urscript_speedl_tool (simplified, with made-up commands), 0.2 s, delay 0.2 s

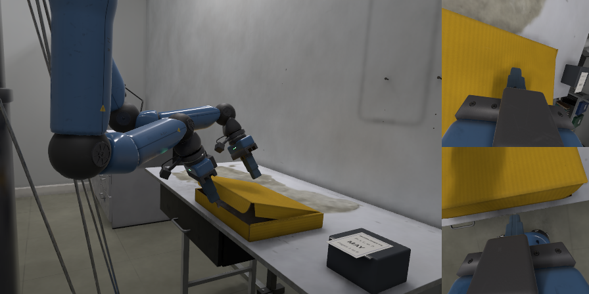R -10 281 885, 42 88 22, 47 0 -88, 0. L 125 249 1043, 50 85 -18, 42 -41 -81, 0. Base. Camera 1087, 1 15 99, 100 -4 0

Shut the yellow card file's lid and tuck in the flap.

right: speedl(in_tool([0.004, -0.019, 0.009, 0.00, 0.00, 0.00]), a=5)
right: rq_move(255)
left: speedl(in_tool([-0.012, -0.018, 0.054, 0.00, 0.00, 0.00]), a=5)
left: rq_move(255)
set_base([0.000, 0.000, 0.00])
